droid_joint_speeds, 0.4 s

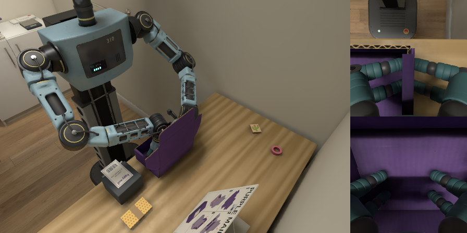R joints 54 13 -88 82 56 -79 -19, 406 3 6, 1 0 -100, -1 100 0, 61, tips 19 -38 120, 19 38 120, -19 39 120, -19 -38 120. L joints 37 31 -63 88 64 -98 -41, 353 147 8, -39 -1 -92, -1 100 0, 4, tips 19 10 106, 19 -11 106, -19 -10 106, -19 10 104. Torso joints 767. Base. Camera 864 -390 865, -49 52 -70, 73 68 0

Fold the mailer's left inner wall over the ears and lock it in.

[0.00, 0.00, 0.00, 0.01, 0.00, 0.00, 0.01, 0.45, -0.003, 0.000, 0.000, 0.000, 0.000, 0.000, 0.000, -0.003, 0.000, 0.000, 0.000, 0.000, 0.01, 0.02, -0.04, 0.14, -0.11, -0.04, 0.15, 1.00, 0.000, 0.003, 0.003, 0.000, 0.000, 0.000, 0.000, 0.000, 0.000, 0.000, 0.000, 0.000, 0.001, 0.000, 0.000, 0.000]
